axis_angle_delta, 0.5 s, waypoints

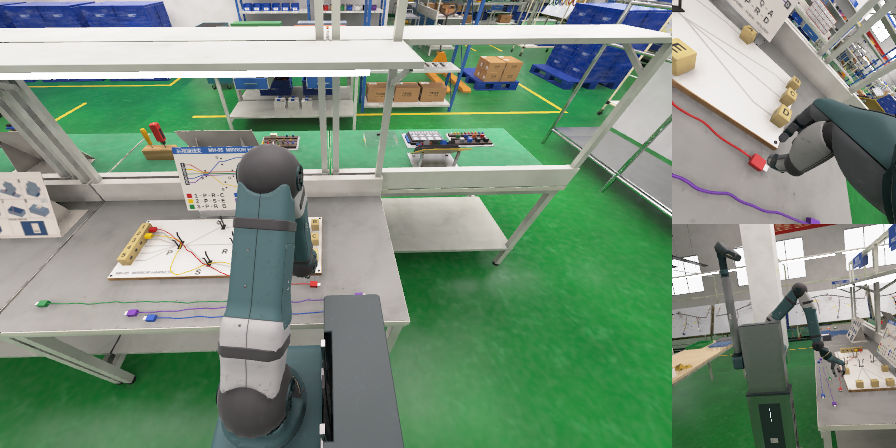R 21 -434 923, 0 0 -100, -12 -99 0, 13, tips 15 27 124, 15 67 125, 7 43 74. Base. Head -92 46. Camera -64 92 1709, -2 -70 -72, -100 3 0

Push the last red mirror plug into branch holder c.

position: 0.1 0.0 -0.7; rotation: -0.18 -0.60 0.78 0.1; gripper: 1.7; thumb: 0.0 -0.3 0.0; index: 0.0 0.2 0.0; middle: 0.0 0.0 0.0
base: -0.5 0.0 0.0
head: 0.1 0.0
